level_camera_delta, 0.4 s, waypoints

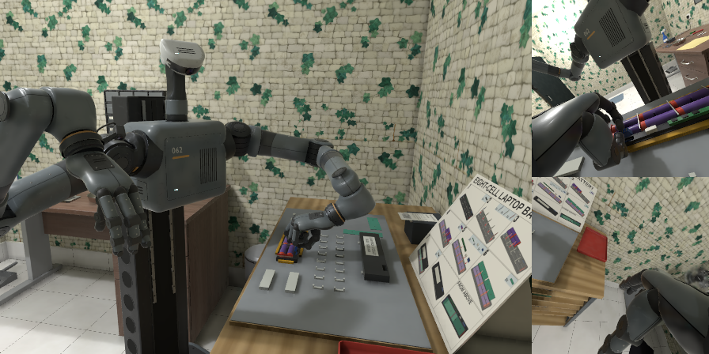R -239 224 558, 0 100 -1, 78 0 -62, 96, tips 17 -13 122, 29 106 123, 6 107 125, -18 107 121. L 93 418 955, -29 95 14, 96 29 3, 0, tips 17 -36 108, 25 -54 109, 6 -45 64, -14 -42 56. Base. Camera 461, 0 22 98, 100 -2 0

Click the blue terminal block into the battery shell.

R500500500t500500500i500500500m500500500r500500500 L500508500t501489494i499510493m500500501r500500500 B500500500
